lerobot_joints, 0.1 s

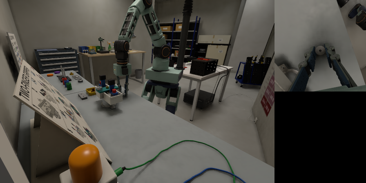R joints 36 26 25 120 -18 38 -55, 428 -110 25, 0 0 -100, -82 57 0, 26. Torso joints 329. Base. Camera 1062 319 349, -82 -42 -38, -46 89 1
{"j1.pos": 36.5, "j2.pos": 26.2, "j3.pos": 24.6, "j4.pos": 119.6, "j5.pos": -17.5, "j6.pos": 37.5, "j7.pos": -55.3, "grip.pos": 19, "t1.pos": 328.6, "forward.pos": 0.0, "left.pos": 0.0, "turn_left.pos": 0.0}

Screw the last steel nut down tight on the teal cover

{"j1.pos": 37.2, "j2.pos": 24.7, "j3.pos": 25.4, "j4.pos": 119.4, "j5.pos": -16.4, "j6.pos": 39.1, "j7.pos": -56.2, "grip.pos": 0, "t1.pos": 328.7, "forward.pos": -0.2, "left.pos": -0.2, "turn_left.pos": 0.0}
